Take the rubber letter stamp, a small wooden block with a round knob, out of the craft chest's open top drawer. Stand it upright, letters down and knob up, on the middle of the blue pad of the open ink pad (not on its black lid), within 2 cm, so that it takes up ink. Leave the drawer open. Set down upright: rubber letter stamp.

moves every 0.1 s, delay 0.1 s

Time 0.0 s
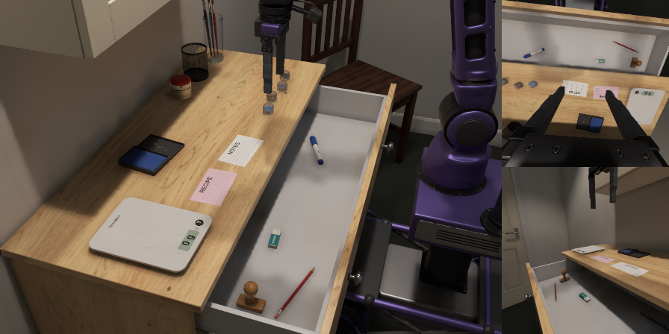C538 R510642511500600500466500406080e596568496

hold
R500505493500501499500
R500512483501502497500
R499520472502503498500
R497525464503504500496
R497528460504505503500
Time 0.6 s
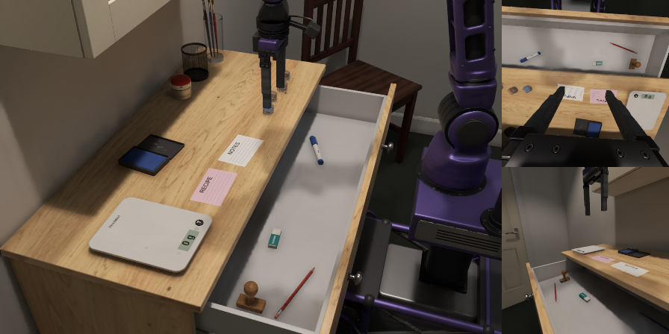C538 R510650500502600503462503408076e594569494

R496530459504506505500
R496529459504506507500
R496529459504507508500
R496528459504507509500
R495528459504507509500
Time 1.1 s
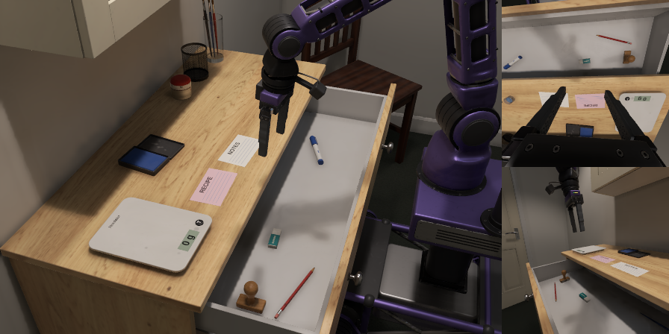C538 R508666478490599512450505414076e592569489

R495529460504507509500
R496529460504507509500
R496530460503507508500
R495531461503507507500
R494533464503507507500
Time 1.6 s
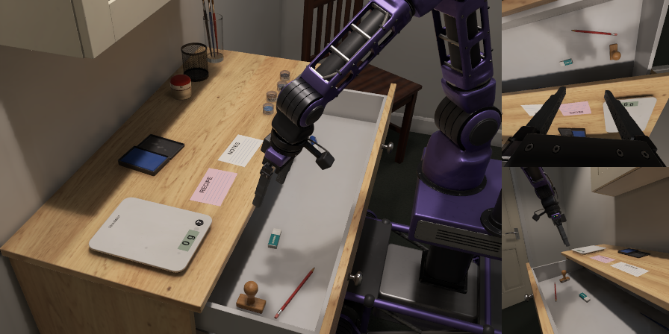C538 R505683456478595521439503421076e583573479

R493535465503506507500
R493538469503506506500
R492540472503506505500
R491541478502504504500
R490541485501502502500
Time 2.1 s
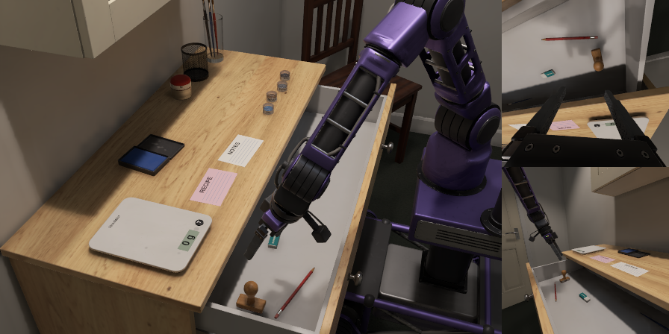C538 R501701441471591529431501428076e572583464

R491535493500501501500
R493527498
R496516500
hold
hold
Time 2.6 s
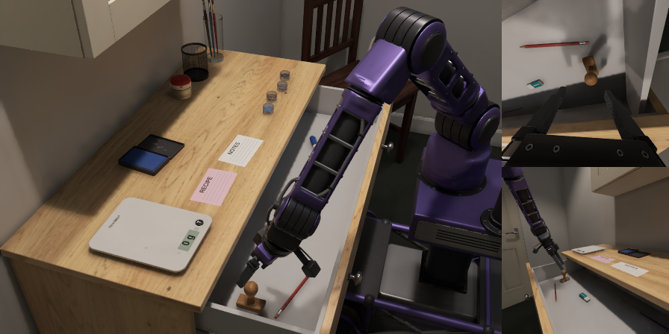C538 R497716438470591530430501429076e564593455

hold
R499502500
R497511500
R495522500499501500491
R494527500
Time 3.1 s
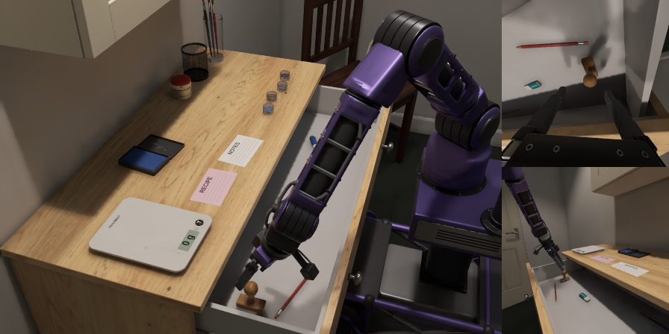C538 R496721438470591530430500429069e561596453

R494526500500500500491
R495522500
R495517499
R497509500
R499503500
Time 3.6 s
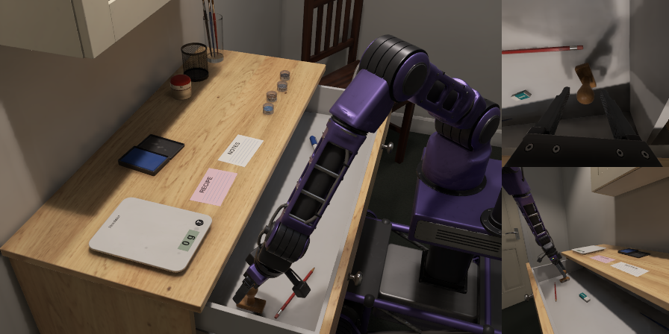C538 R494731438470591530430500429060e557604449

hold
R500500500500500501460
R500500500500500500460
R500500500500500500460
R500500500500500500461
hold
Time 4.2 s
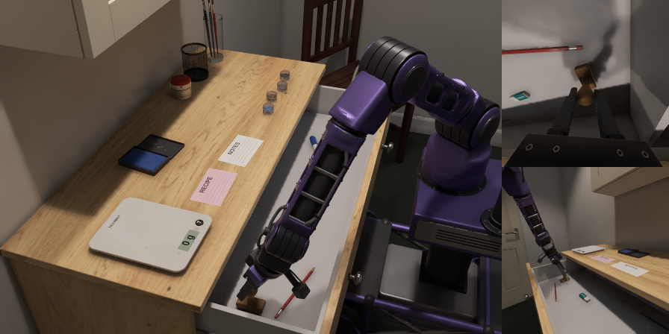C538 R493731438470591530430500429030e557604449

hold
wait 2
R502491500
R505481499
R510470496
R515463495
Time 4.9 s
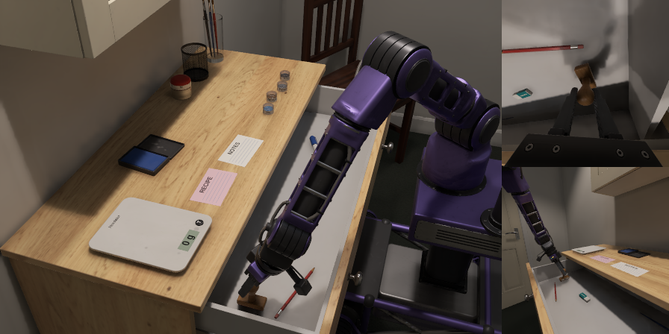C538 R495726437470591530430500429030e561598451

R515457497
R512455501
R508454505
R503454507
R497457510
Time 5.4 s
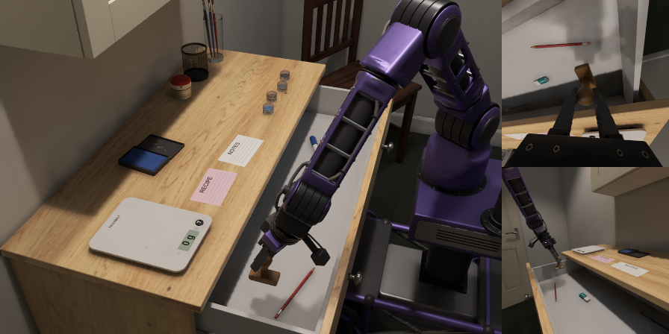C538 R501702437470591529430500429030e572584461

R489460513
R481467516
R475475517
R476483515
R482489511
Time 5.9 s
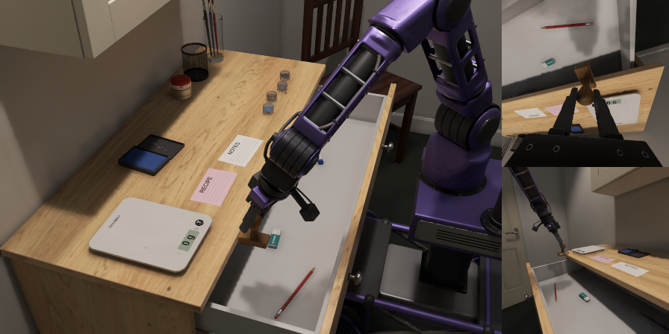C538 R494685445470591529429500429030e575580467

R490494506
R496498502500500501500
hold
hold
R491497509
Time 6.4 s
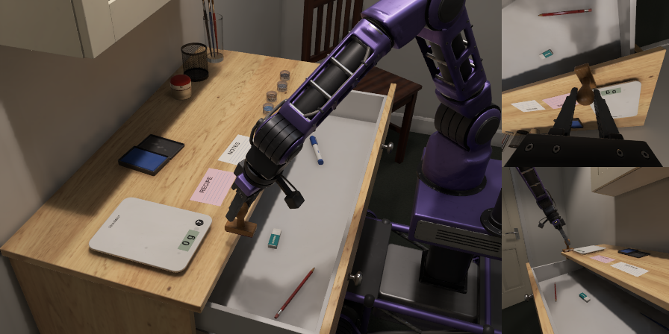C538 R489682448470591529430499429030e573580469

R481495518
R471493527e486505512
R466492531500501500500e482507514
R463493534
R463494534
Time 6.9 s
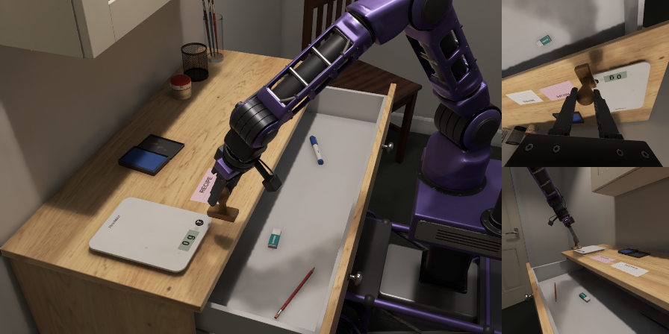C538 R476678460471591530429500430030e566583475

R463495535
R462496535
R462497535500501501500
R462499535
R463500535
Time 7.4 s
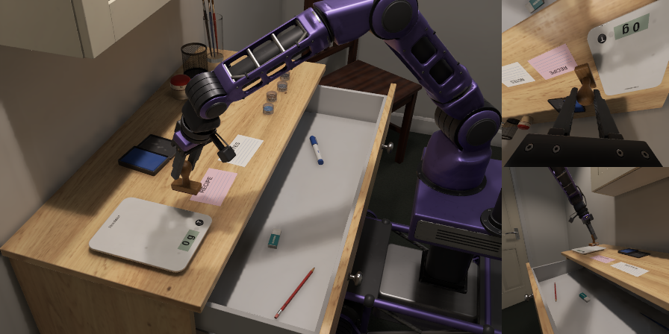C538 R455676479471591530428500430030e553592481

R463501535501501500500
R463502534
R463503534
R465504533500500501500
R468504530
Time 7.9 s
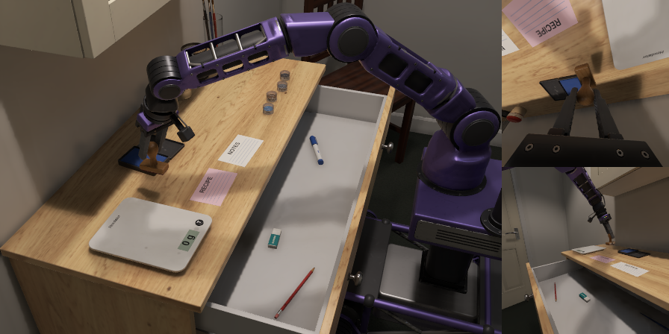C538 R435677498472591531427501431030e538609488

R475503523500501501500
R482502516
R490501507
hold
R500499500
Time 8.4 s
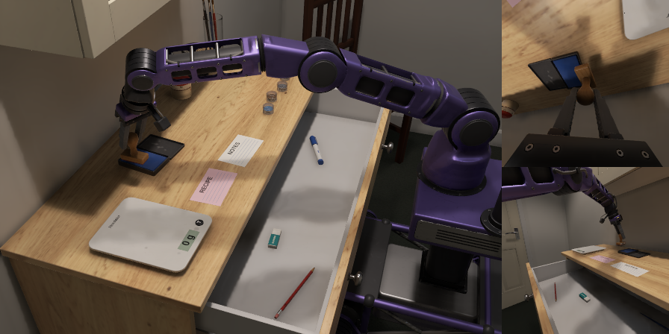C538 R425679506471591531427500432030e532623491

hold
R501500502
R503501510500501500500
R505503520500502500500
R506506525500503499500
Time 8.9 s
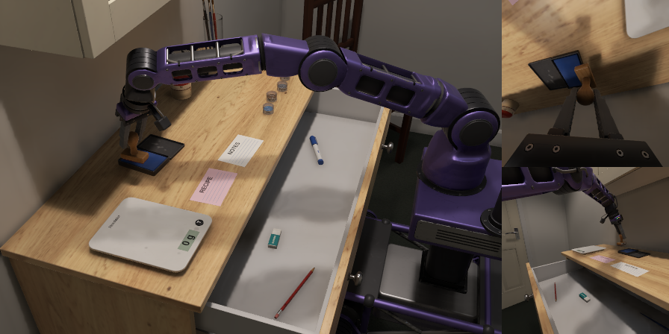C538 R426679510471590531426500432030e533620493

R506508524500503499500
R504513517500502500500
R503515509500501500500
R501513503
R500509501
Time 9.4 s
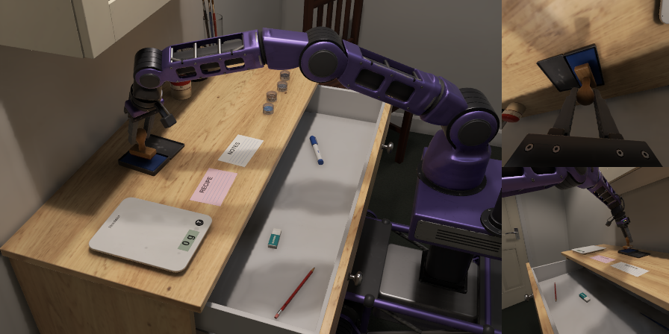C538 R428685518473591532424500435030e533619496

R500506500
R500505500
hold
hold
R500502500500501500535
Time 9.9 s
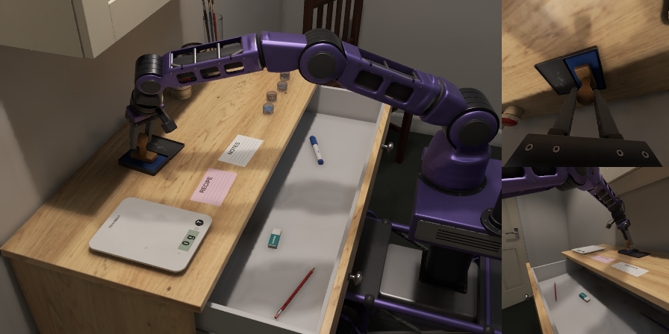C538 R428687519473591532424500435030e533620497

R501501498500501501538
R507496492
R514489484500500500523
R522486477
R529485474500500500505
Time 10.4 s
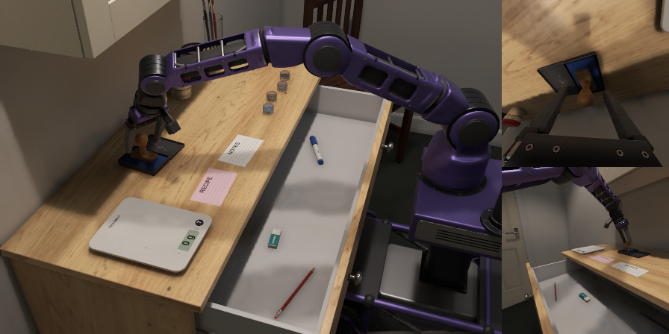C538 R432685514473591532423500436072e538611493

R535486477e528459492
R537490481
R532494487
R525496490
R514499495
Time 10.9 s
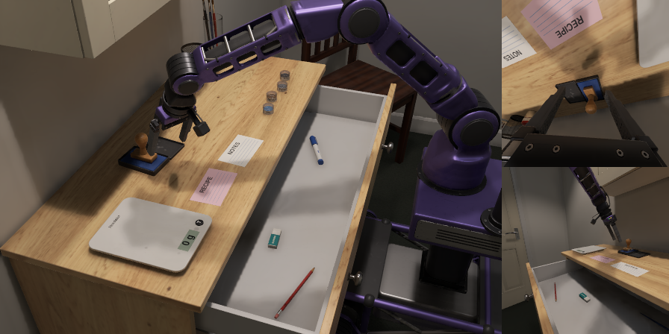C538 R449680505472590532423499436077e549595490

hold
hold
hold
hold
hold
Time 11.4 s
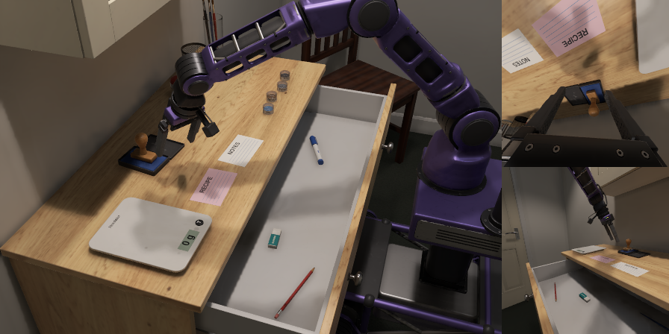C538 R452679503473591532423500436077e552592489

hold
hold
hold
hold
hold
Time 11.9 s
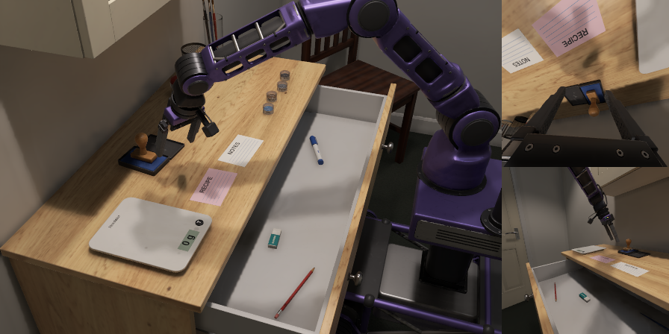C538 R452679503473591532423500436077e552592489

done
